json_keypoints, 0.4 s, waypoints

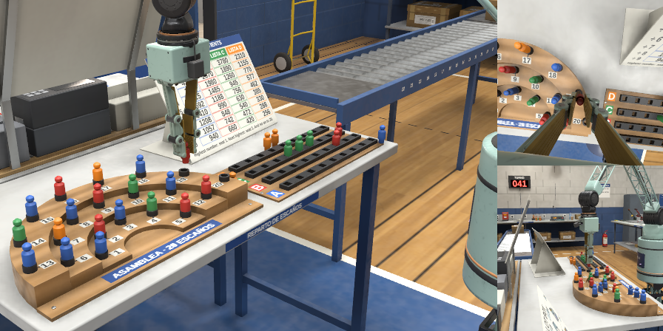R 686 425 965, -1 -2 -100, 0 -100 2, 20. Base. Camera -308 1374 1487, 59 -71 -39, -76 -64 0
{"arm": {"points": [687.2, 427.5, 1085.4, 686.0, 445.1, 965.0, 686.1, 404.8, 965.9]}, "base": [0.0, 0.0, 0.000]}

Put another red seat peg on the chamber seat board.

{"arm": {"points": [687.3, 428.5, 1074.5, 687.1, 443.9, 954.5, 687.0, 413.0, 954.5]}, "base": [0.0, -0.7, 0.000]}
